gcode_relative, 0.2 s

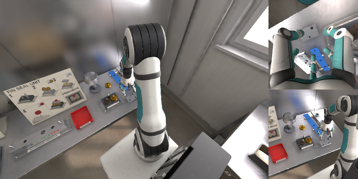R 474 -183 137, 0 0 -100, 99 13 0, 78, tips 0 -53 146, 53 -17 146, 26 36 147, -26 36 147, -56 -18 147. Camera 1 137 831, 49 -40 -77, -63 -78 0

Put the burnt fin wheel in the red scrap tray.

G91 G1 X9.1 Y25.1 Z5.7 A-0.1 B0.0 C4.1 S57.9
M100 (thumb) 0.0 7.4 0.0
M100 (index) -6.4 1.7 0.0
M100 (middle) -4.0 -5.9 0.0
M100 (ring) 3.9 -5.8 0.1
M100 (little) 6.4 2.7 0.0
